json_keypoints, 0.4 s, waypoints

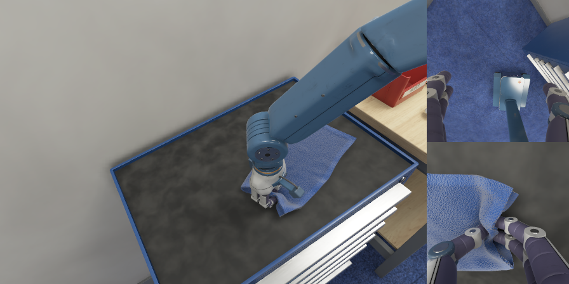R 513 -413 978, -4 -6 -100, 47 88 -8, 1, tips 0 -19 144, 12 -1 145, -12 -1 144. L 661 225 1216, 1 0 -100, 0 -100 0, 126, tips 0 75 145, 12 -74 147, -12 -74 147. Camera 484 -80 1584, 26 -60 -76, -96 -25 -13
{"right": {"points": [517.5, -405.0, 1097.5, 507.8, -422.0, 978.6, 517.9, -403.5, 977.0], "thumb": [0.0, -19.3, 144.0], "index": [11.5, -0.7, 145.2], "middle": [-11.5, -1.3, 144.2]}, "left": {"points": [660.2, 224.9, 1335.6, 660.9, 151.7, 1215.7, 661.1, 297.8, 1215.6], "thumb": [0.0, 75.1, 145.4], "index": [11.5, -74.1, 146.5], "middle": [-11.5, -74.1, 146.5]}}

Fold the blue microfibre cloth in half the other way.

{"right": {"points": [517.6, -405.4, 1093.3, 508.2, -421.5, 974.3, 517.7, -404.0, 972.9], "thumb": [0.0, 10.1, 128.3], "index": [11.5, -23.5, 131.3], "middle": [-11.5, -22.3, 131.8]}, "left": {"points": [660.9, 224.8, 1335.0, 661.4, 151.7, 1215.1, 661.6, 297.8, 1215.0]}}
